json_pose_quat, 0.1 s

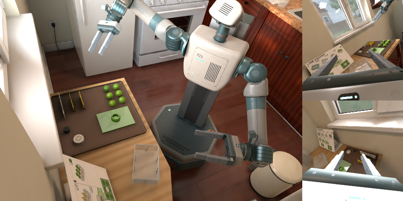R 463 -494 333, 85 8 -52, -12 -93 -35, 71. L 608 149 263, 35 -93 -7, -90 -32 -29, 128. Base. Camera 1144 147 1041, -60 -26 -75, -51 85 11
{"right": {"position": [0.463, -0.494, 0.333], "rotation": [0.124, -0.860, 0.140, -0.475], "gripper": 0.071}, "left": {"position": [0.608, 0.149, 0.263], "rotation": [0.301, 0.534, -0.502, 0.610], "gripper": 0.128}, "base": [0.000, 0.000, 0.000]}

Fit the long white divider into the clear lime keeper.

{"right": {"position": [0.482, -0.511, 0.285], "rotation": [0.144, -0.872, 0.033, -0.467], "gripper": 0.064}, "left": {"position": [0.608, 0.160, 0.262], "rotation": [0.297, 0.538, -0.497, 0.612]}}
